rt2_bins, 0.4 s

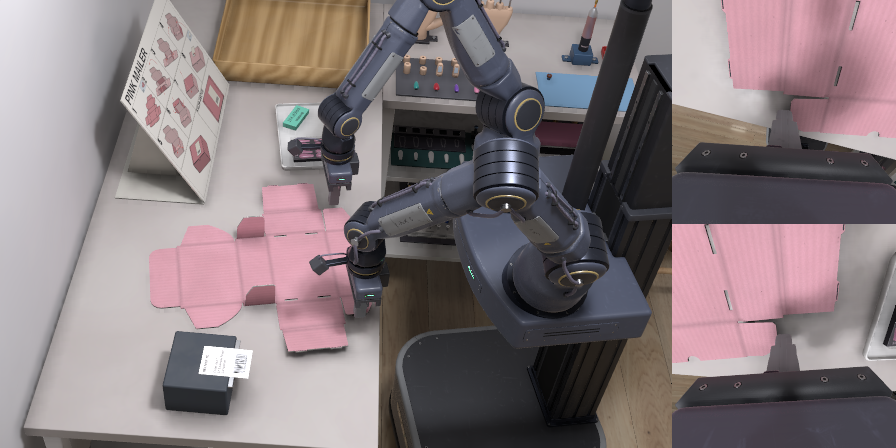R 425 -161 33, 0 -1 -100, 1 -100 1, 0. L 421 149 35, 0 1 -100, 1 -100 -1, 0. Base. Camera 705 1253 1393, -14 -69 -71, -99 15 5

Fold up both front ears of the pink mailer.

0 128 129 115 131 128 128 254 128 127 115 125 127 128 255 128 128 128
